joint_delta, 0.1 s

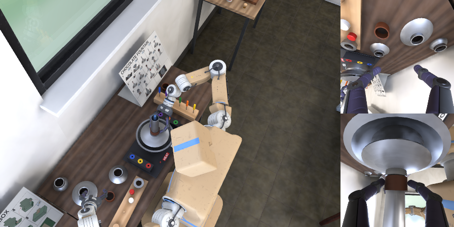R joints 117 66 -124 124 -27 28 -20, 334 -166 176, 1 80 -60, -100 1 0, 51, tips 0 -36 147, 0 31 146. L joints 125 76 -119 118 -47 16 -6, 420 301 176, 38 -54 -75, 82 58 0, 75, tips 0 46 146, 0 -45 147. Torso joints 435. Base. Camera -33 489 1647, 20 -46 -87, -87 -48 5

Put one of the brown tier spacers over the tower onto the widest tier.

R540537507497453536499512t500494499i500509500 L428494484489582410527501t500501500i500499500 B500500500
